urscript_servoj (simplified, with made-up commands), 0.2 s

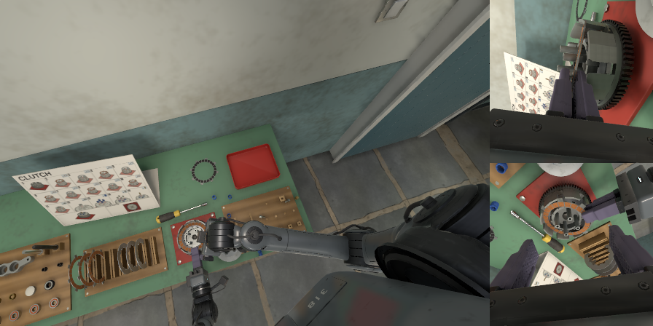R joints -9 7 -43 107 -7 -76 7, 306 45 981, 21 26 -94, -70 71 5, 94. L joints -23 5 -14 63 -9 38 82, 318 118 849, 91 -38 -20, -18 8 -98, 8. Torso joints 668. Base. Head -39 69. Camera 203 -36 1775, 28 -23 -93, -64 -77 0
right: servoj([-0.1609, 0.1233, -0.7529, 1.8740, -0.1278, -1.3329, 0.1142])
right: rq_move(0)
left: servoj([-0.4025, 0.0876, -0.2524, 1.1048, -0.1543, 0.6679, 1.4305])
left: rq_move(234)
set_torso([0.668])
set_base([0.000, 0.000, 0.0000])
set_head([-0.6888, 1.2000])

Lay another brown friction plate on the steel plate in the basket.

right: servoj([-0.1612, 0.1240, -0.7539, 1.8751, -0.1273, -1.3336, 0.1148])
left: servoj([-0.4092, 0.0880, -0.2516, 1.1091, -0.1536, 0.6693, 1.4295])
left: rq_move(208)
